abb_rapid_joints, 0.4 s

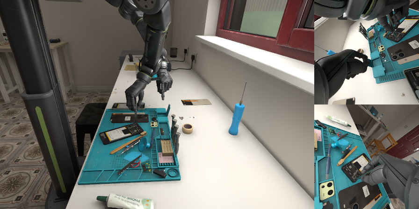R joints 65 26 -133 85 -88 68 35, 283 -223 832, -2 -4 -100, -87 -48 3, 3, tips 12 32 105, 20 47 105, 5 47 105, -8 35 52, -18 33 47. L joints 59 -2 -121 53 114 -18 -44, 421 -119 842, -6 0 -100, -13 99 1, 0, tips 28 -65 79, 24 -89 104, 5 -33 54, -8 -32 49, -18 -31 46. Torso joints 923. Base. Camera 189 -866 1180, 24 86 -45, 96 -26 2
T_ROB_R: MoveAbsJ [64.7,25.6,-133.1,85.2,-88.1,67.9,35.0], vmax, fine, tool0;
T_ROB_R: g_MoveTo 2.7;
T_ROB_R: Set_thumb [12.3,31.5,104.6];
T_ROB_R: Set_index [19.9,46.7,105.5];
T_ROB_R: Set_middle [4.9,46.9,105.3];
T_ROB_R: Set_ring [-8.4,34.5,52.1];
T_ROB_R: Set_little [-18.3,33.3,46.8];
T_ROB_L: MoveAbsJ [58.7,-2.4,-120.6,53.3,113.7,-18.0,-44.4], vmax, fine, tool0;
T_ROB_L: g_MoveTo 0.0;
T_ROB_L: Set_thumb [27.7,-65.2,79.1];
T_ROB_L: Set_index [23.6,-89.1,104.2];
T_ROB_L: Set_middle [4.6,-33.4,53.7];
T_ROB_L: Set_ring [-7.9,-31.7,49.4];
T_ROB_L: Set_little [-18.2,-31.3,46.2];
Set_torso [923.4];
Set_base [0.0,0.0,0.0];

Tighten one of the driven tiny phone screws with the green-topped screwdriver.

T_ROB_R: MoveAbsJ [64.3,25.4,-133.0,84.5,-88.1,67.8,34.7], vmax, fine, tool0;
T_ROB_R: g_MoveTo 0.0;
T_ROB_R: Set_thumb [12.5,36.0,103.3];
T_ROB_R: Set_index [19.5,45.0,104.9];
T_ROB_R: Set_middle [4.9,45.7,104.2];
T_ROB_R: Set_ring [-8.4,34.7,52.0];
T_ROB_R: Set_little [-18.1,33.3,46.7];
T_ROB_L: Set_thumb [27.7,-65.3,78.9];
T_ROB_L: Set_index [24.0,-92.3,102.3];
T_ROB_L: Set_middle [4.6,-33.4,53.6];
T_ROB_L: Set_ring [-7.9,-31.8,49.3];
T_ROB_L: Set_little [-18.1,-31.3,46.1];
